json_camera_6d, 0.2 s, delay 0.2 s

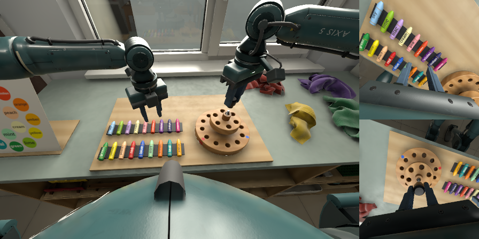R 166 -61 423, -1 66 75, -84 40 -36, 27. L -95 -14 471, 1 66 75, 88 -36 31, 39. Base. Head -3 49. Camera 465, 0 -66 -75
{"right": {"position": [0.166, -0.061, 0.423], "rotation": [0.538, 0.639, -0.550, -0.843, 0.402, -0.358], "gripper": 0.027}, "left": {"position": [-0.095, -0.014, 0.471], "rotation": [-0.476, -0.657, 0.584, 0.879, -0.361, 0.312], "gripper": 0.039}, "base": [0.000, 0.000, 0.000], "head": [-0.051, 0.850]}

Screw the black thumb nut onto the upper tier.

{"right": {"position": [0.166, -0.059, 0.426], "rotation": [0.546, 0.633, -0.549, -0.838, 0.406, -0.365], "gripper": 0.018}, "left": {"position": [-0.095, -0.014, 0.471], "rotation": [-0.476, -0.658, 0.584, 0.879, -0.360, 0.311], "gripper": 0.039}, "base": [0.000, 0.000, 0.000], "head": [-0.051, 0.850]}
